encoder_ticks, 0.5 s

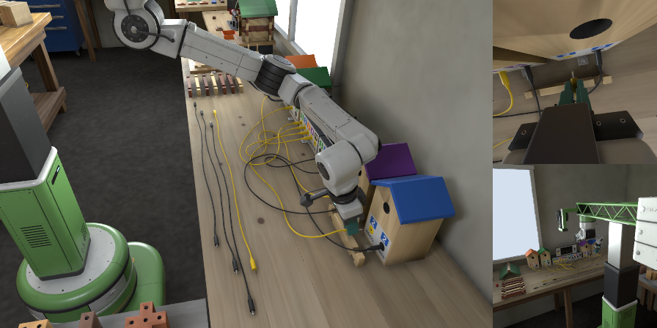R joints 7 68 89 67 -51 -78 -77, 796 -400 64, 32 -1 -95, -3 -100 0, 10. Torso joints 527. Base. Camera 422 -940 712, 15 79 -60, 98 -19 0
2128,2823,3055,2813,1470,1160,1175,10,527,0,0,2048

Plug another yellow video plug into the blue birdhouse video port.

2138,2820,3045,2773,1471,1170,1189,0,527,0,0,2048
